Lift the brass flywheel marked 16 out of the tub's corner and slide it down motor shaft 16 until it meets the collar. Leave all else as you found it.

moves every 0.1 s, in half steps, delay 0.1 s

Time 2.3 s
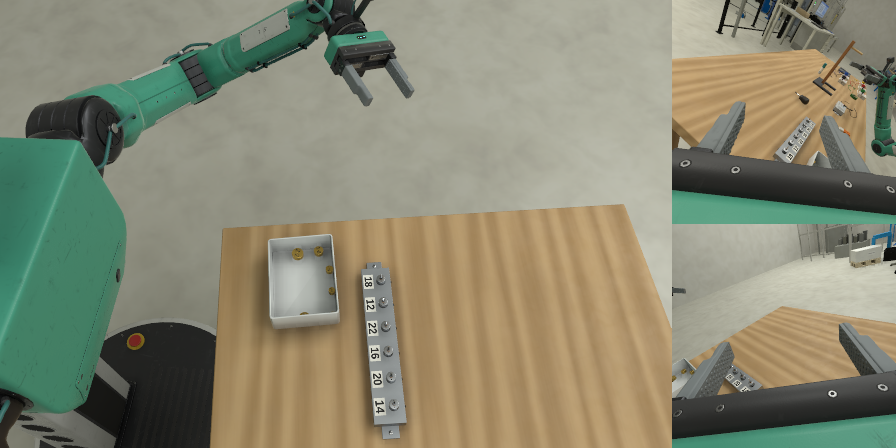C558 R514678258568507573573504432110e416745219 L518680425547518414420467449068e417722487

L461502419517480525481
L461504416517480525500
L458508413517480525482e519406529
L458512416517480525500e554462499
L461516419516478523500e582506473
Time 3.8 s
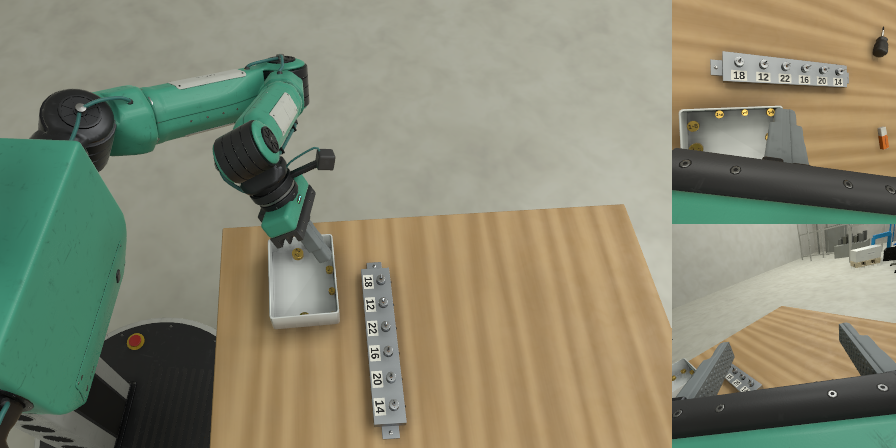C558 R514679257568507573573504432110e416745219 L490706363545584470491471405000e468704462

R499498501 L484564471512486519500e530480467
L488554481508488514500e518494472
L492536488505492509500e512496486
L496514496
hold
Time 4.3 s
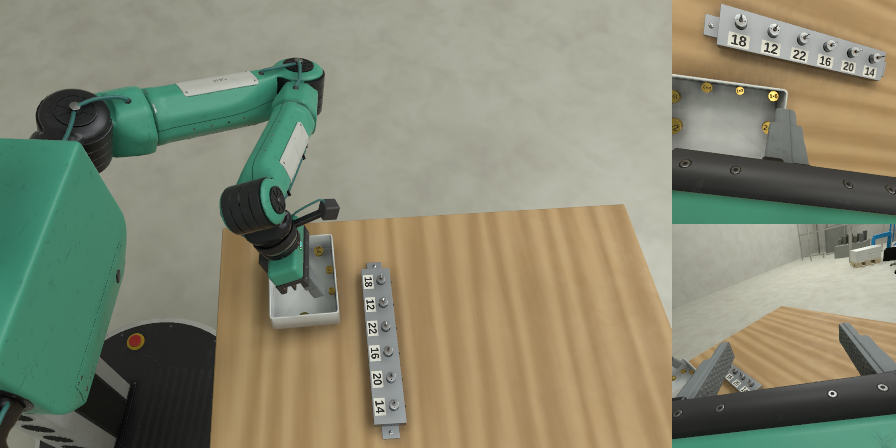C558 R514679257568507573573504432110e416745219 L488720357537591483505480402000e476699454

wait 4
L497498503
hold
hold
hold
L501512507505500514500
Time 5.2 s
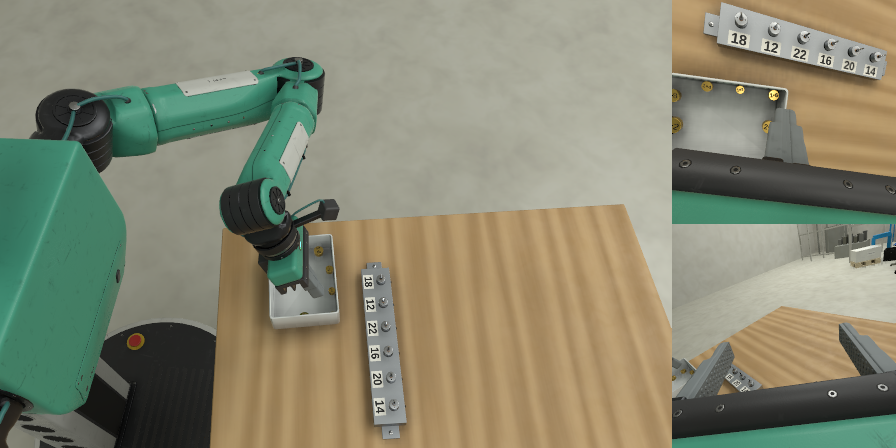C558 R514679257568507573573504432110e416745219 L487720357537591483505480402000e476699454

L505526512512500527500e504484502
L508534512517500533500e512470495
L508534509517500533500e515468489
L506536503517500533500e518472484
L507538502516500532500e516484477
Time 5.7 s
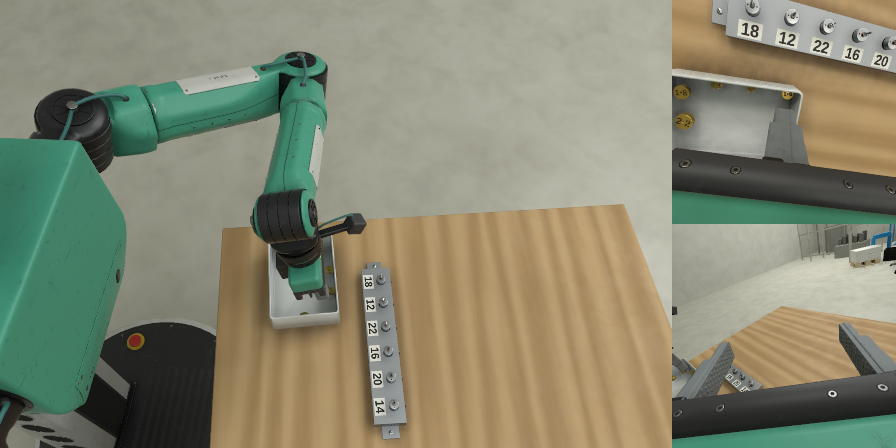C558 R514679257568507573573504432110e416745219 L489727359515599492508491401000e478694453

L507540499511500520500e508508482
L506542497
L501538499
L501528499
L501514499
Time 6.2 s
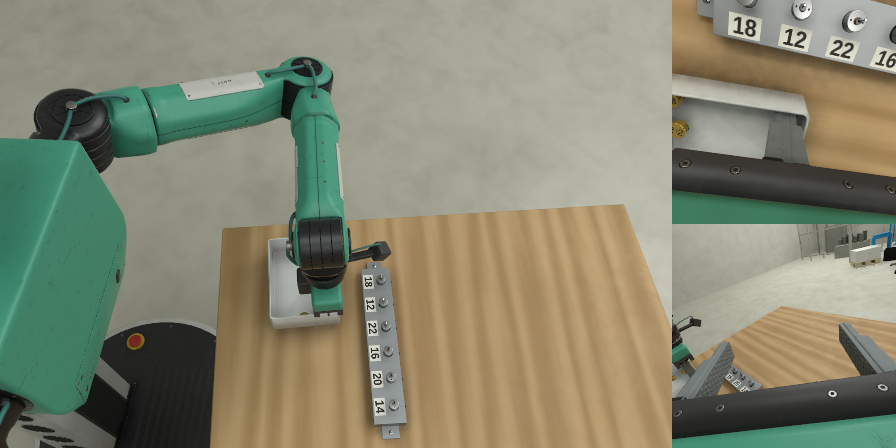C558 R514679257568507573573504432110e416745219 L491738359500600500508500400000e479695449

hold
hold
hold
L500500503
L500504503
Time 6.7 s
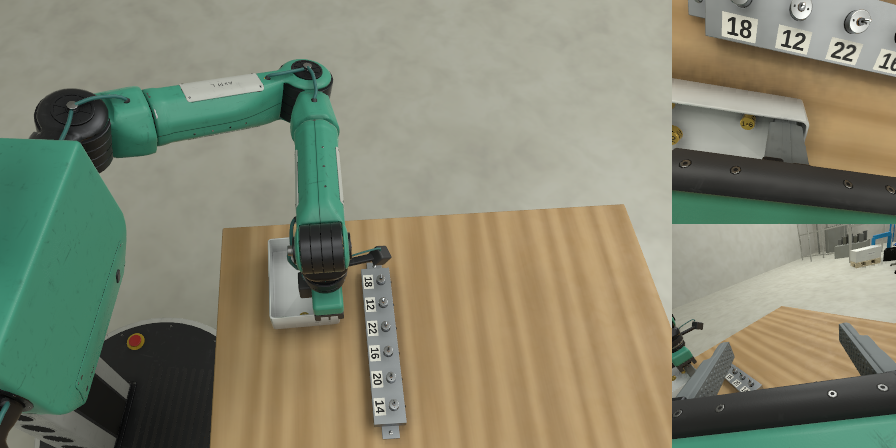C558 R514679257568507573573504432110e416745219 L491740358500600500509500400000e479696449

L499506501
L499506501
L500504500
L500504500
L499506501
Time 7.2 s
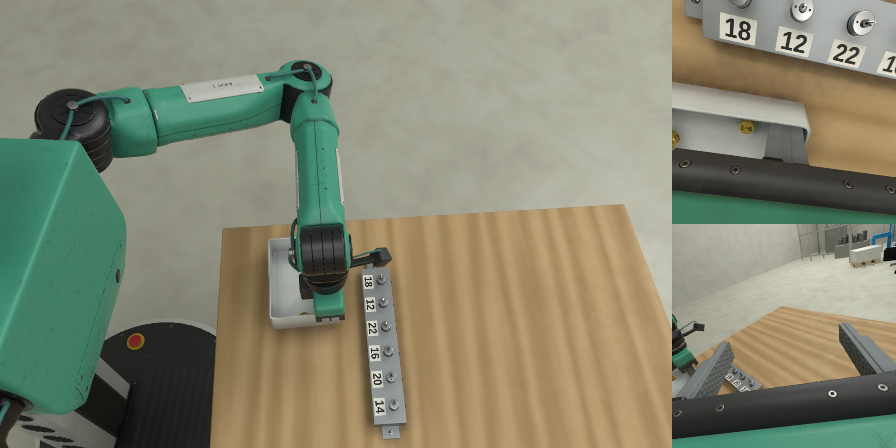C558 R514679257568507573573504432110e416745219 L491741358500600500509500400000e479697449

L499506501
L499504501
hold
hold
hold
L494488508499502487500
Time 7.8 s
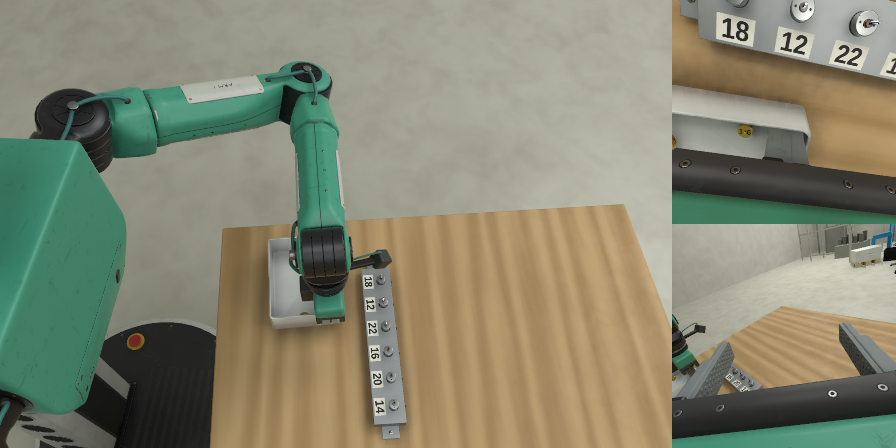C558 R514679257568507573573504432110e416745219 L491743358500600500509500400000e479698449

L491478514500504473500
L488476519501506466500
L486482524501508466516
L486490526501508466500
L486494526501506466524
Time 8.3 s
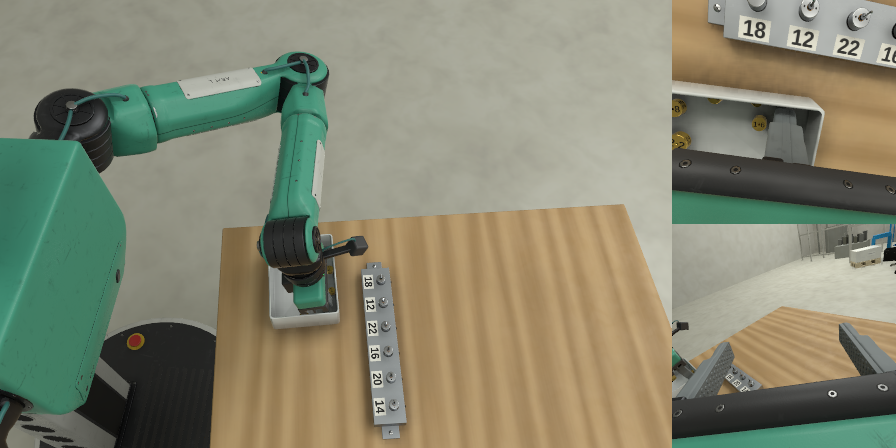C558 R514679257568507573573504432110e416745219 L489739362522598500504499400001e477695454

L488498525501506475500
L488500519501504486500
L492502512502502493500
L496500504500500497500
L499500501
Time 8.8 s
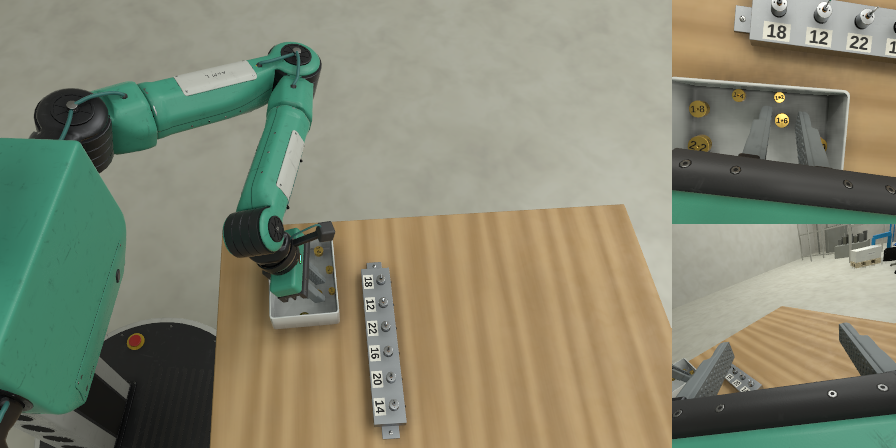C558 R514679257568507573573504432110e416745219 L487739367540591500499500400025e473695459

hold
L499500501
L497510500
L497520500
L499520501
L499512501
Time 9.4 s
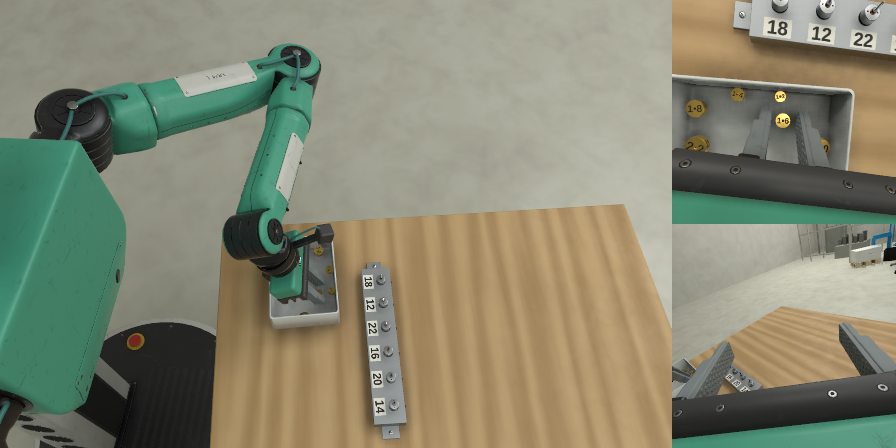C558 R514679257568507573573504432110e416745219 L486742367540591500500500400025e473697459

hold
hold
L500498500500500500475
hold
L499500501
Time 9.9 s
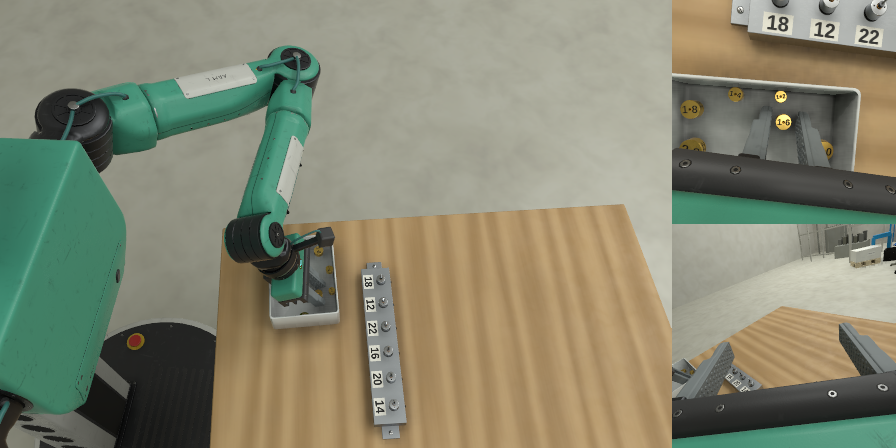C558 R514679257568507573573504432110e416745219 L487743367540591500500500400025e473697459

hold
hold
hold
hold
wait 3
L497480500e506486497
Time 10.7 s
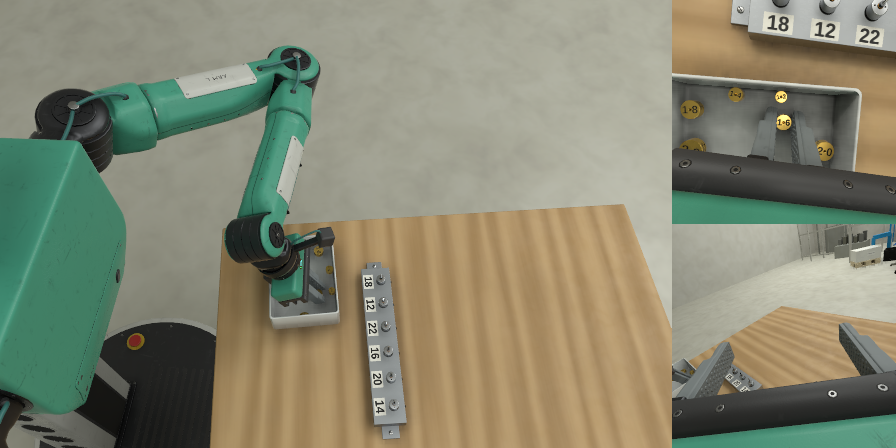C558 R514679257568507573573504432110e416745219 L487743367540591500500500400015e473698459

L499462499e512472495
L506444492e516470488
L515436481e522472477
L536442459e534470455
L553456437
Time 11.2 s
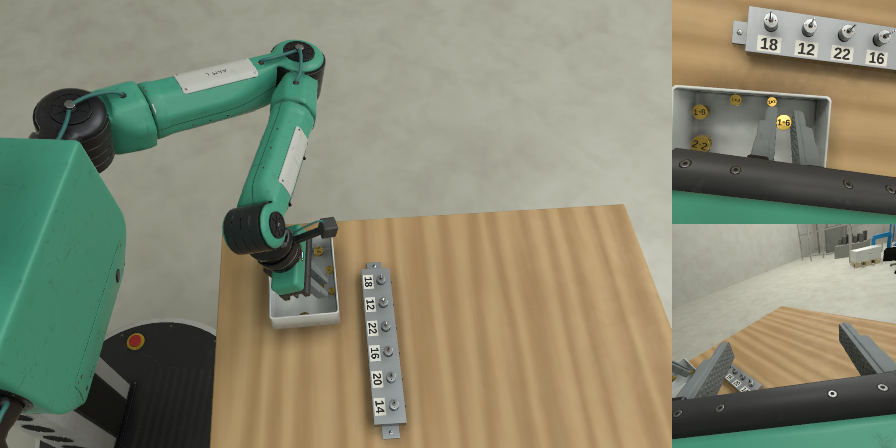C558 R514679257568507573573504432110e416745219 L491730363540591500500500400015e478690454

L564476425
L565492423
L559504431
L549508444
L538510456
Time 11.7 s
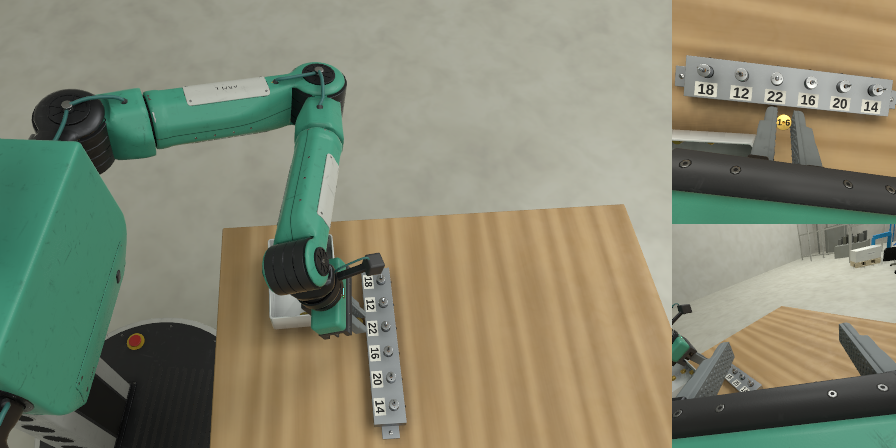C558 R514679257568507573573504432110e416745219 L507728344540592500500500400015e487689435

L527510467
L513506485
hold
L500498503
hold
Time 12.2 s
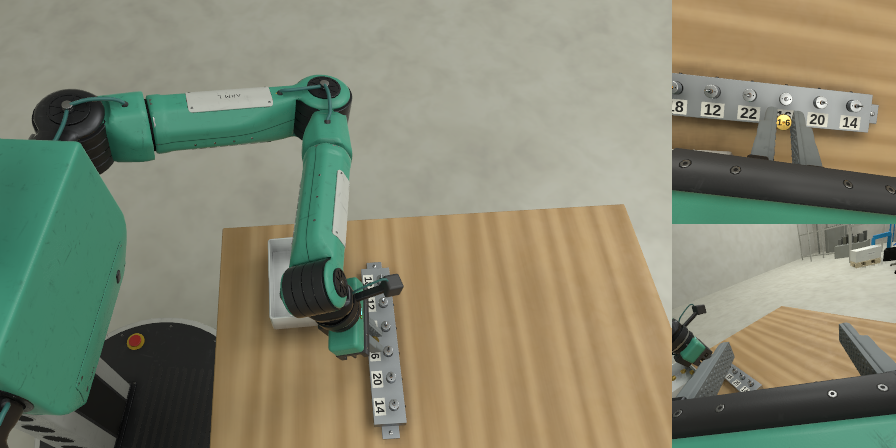C558 R514679257568507573573504432110e416745219 L511730340540591500500500400015e488689431

L503500500
L520502498
L535506497
L530508500
L513508502
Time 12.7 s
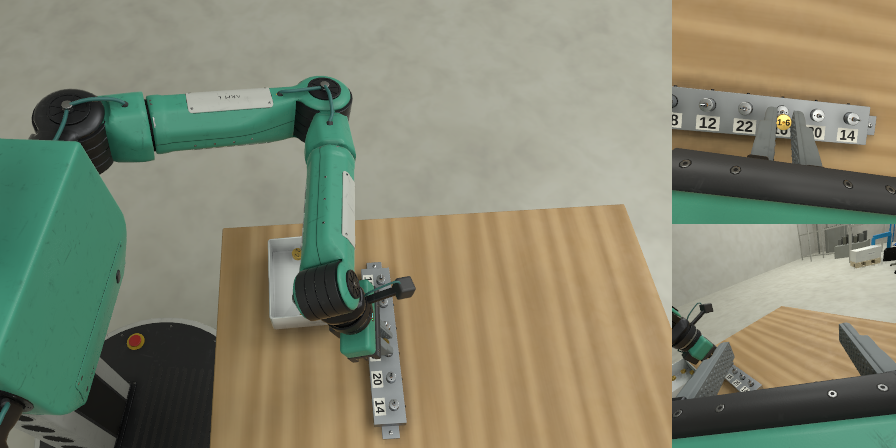C558 R514679257568507573573504432110e416745219 L516731339540592500500500400015e488689431

hold
L499500501
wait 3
L497500503
L497502503
L500504503
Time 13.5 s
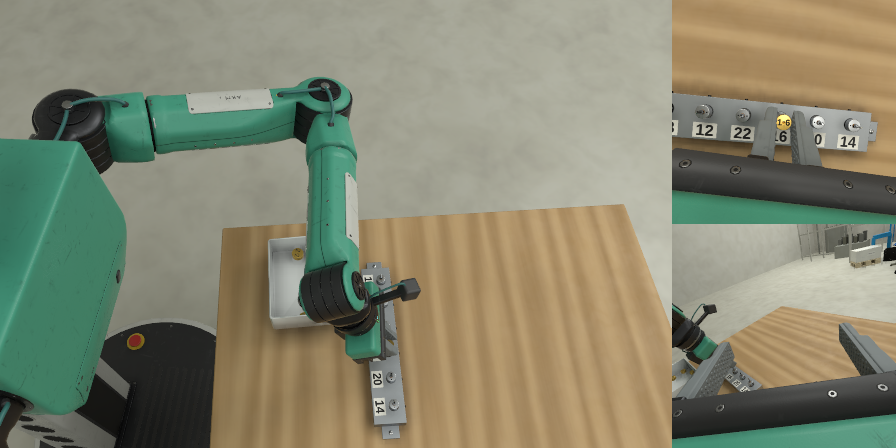C558 R514679257568507573573504432110e416745219 L517732339540591500500500400015e488690431

L500504503
L499506501
L497506503
L499510501
L499510501
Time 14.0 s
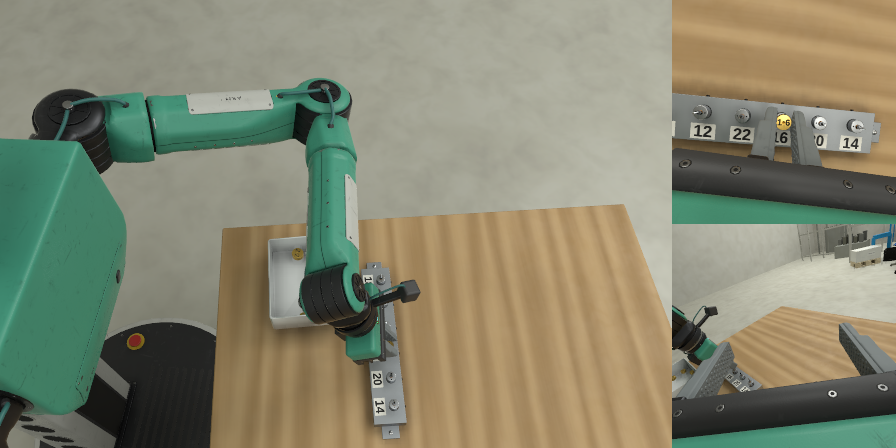C558 R514679257568507573573504432110e416745219 L517734339541591500500500400015e488691431

L499510501
L499508501
hold
hold
L499498501
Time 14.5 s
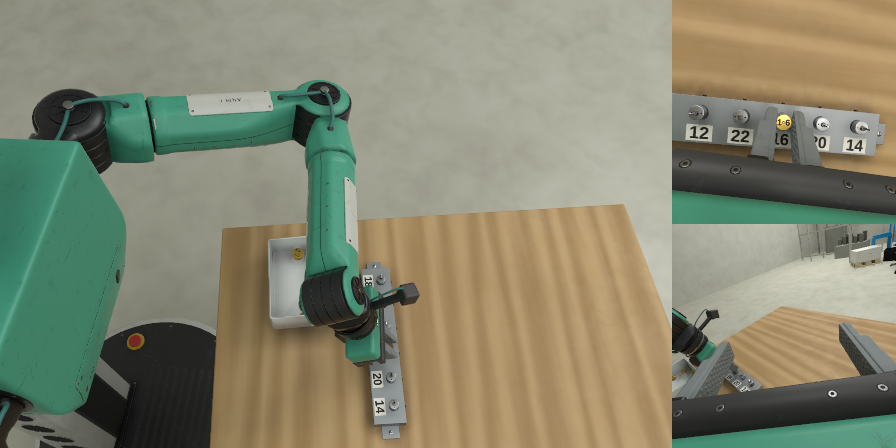C558 R514679257568507573573504432110e416745219 L517736339541591500500500400015e487692431

hold
hold
hold
L499498501500500500515
L499500501
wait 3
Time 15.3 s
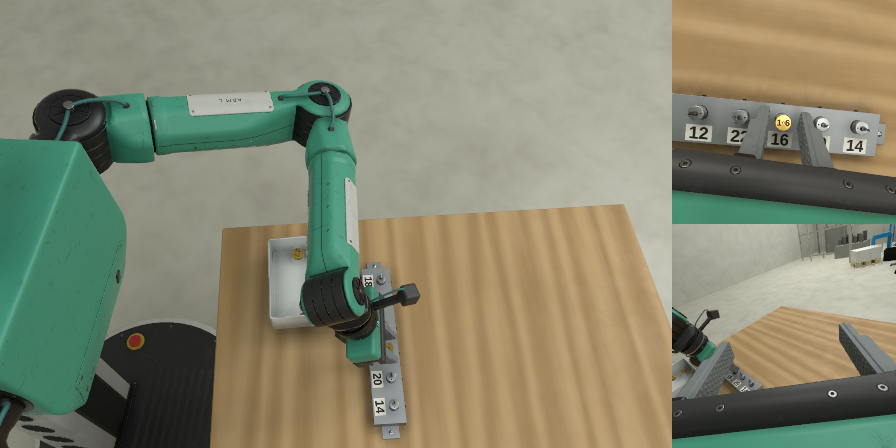C558 R514679257568507573573504432110e416745219 L517736339540591500500500400030e487692431

hold
L497496503
hold
L499490501
L499476501
L494456503
L483434502
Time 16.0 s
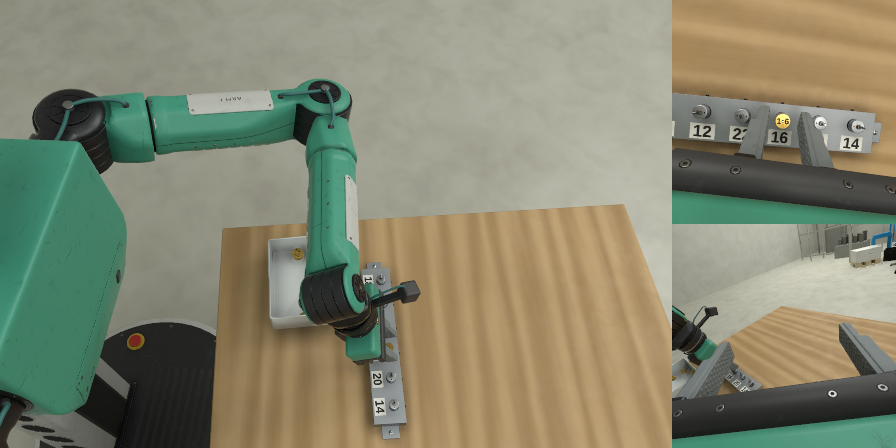C558 R514679257568507573573504432110e416745219 L517733339540591500500500400030e488691431

L470424503
L459428503
L462444503e506456495
L477472502e504466502
Le501486501
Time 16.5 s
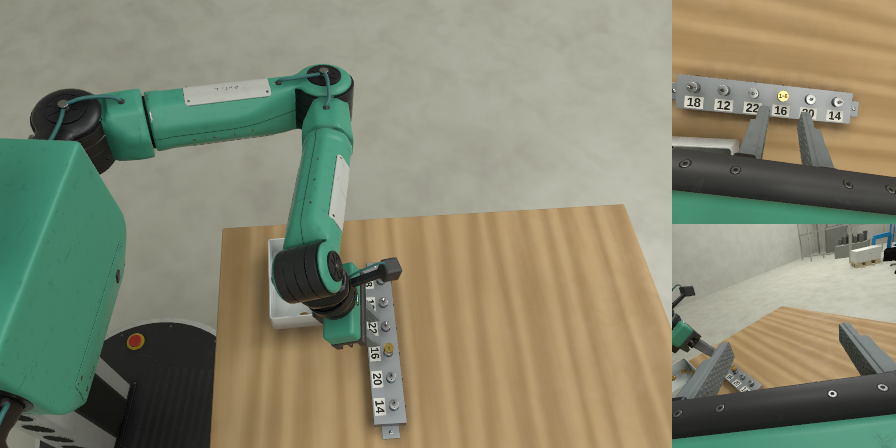C558 R514679257568507573573504432110e416745219 L510716339541591500500500400030e489682430

hold
hold
hold
L497498503
hold
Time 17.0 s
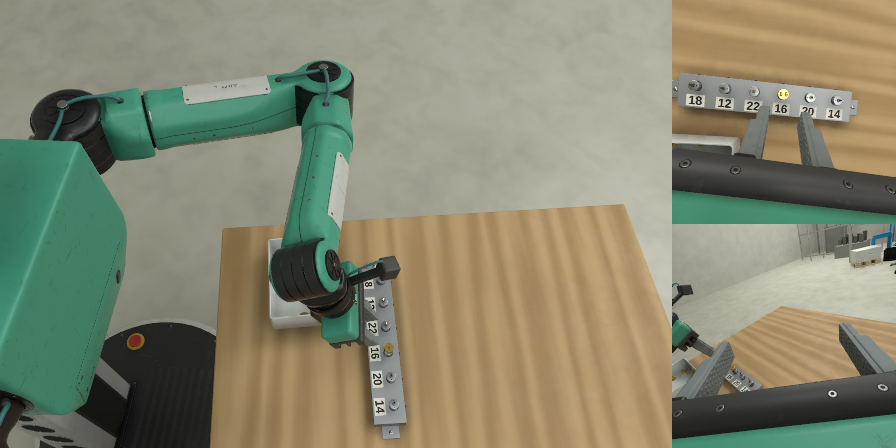C558 R514679257568507573573504432110e416745219 L509716339540592500500500400030e489680430

hold
hold
hold
hold
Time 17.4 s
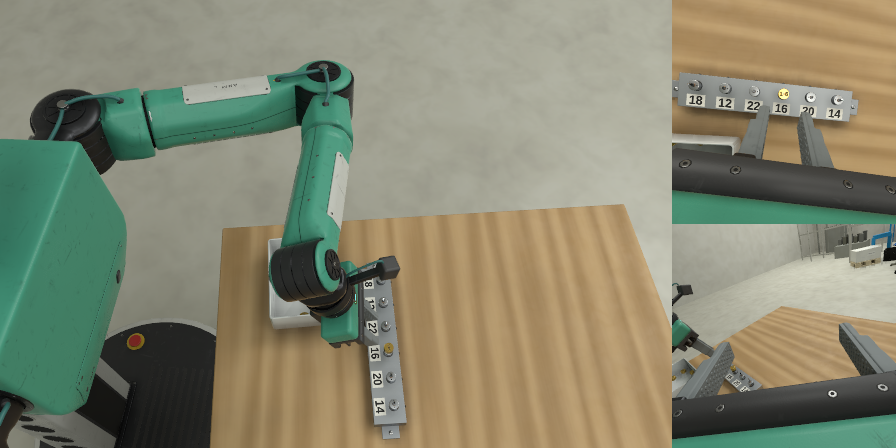C558 R514679257568507573573504432110e416745219 L509716339540592500500500400030e489680430

hold
hold
hold
hold
hold
L499498501
done
